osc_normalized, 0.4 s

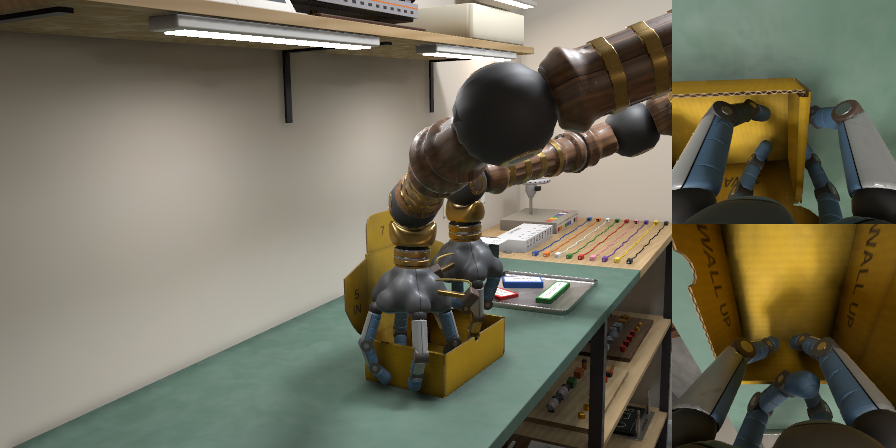R 692 -35 37, -1 -5 -100, 64 -77 3, 27, tips 0 -24 184, 25 -1 184, -1 23 179, 27 0 109. L 714 172 23, 1 8 -100, -63 77 5, 60, tips 0 40 179, 40 0 179, 0 -40 179, -39 0 179. Base. Camera 202 1202 472, 52 -84 -17, -85 -53 -3

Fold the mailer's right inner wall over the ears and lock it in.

[0.000, 0.000, 0.000, 0.000, 0.000, 0.000, 0.91, 0.000, 0.061, -0.035, 0.000, 0.000, 0.000, -0.002, -0.003, -0.005, 0.007, 0.007, -0.019, 0.000, 0.000, 0.000, 0.000, 0.000, 0.000, 0.35, 0.000, 0.000, 0.000, -0.006, 0.000, 0.003, -0.002, 0.006, -0.001, 0.000, 0.000, 0.000, 0.000, 0.000, 0.000]
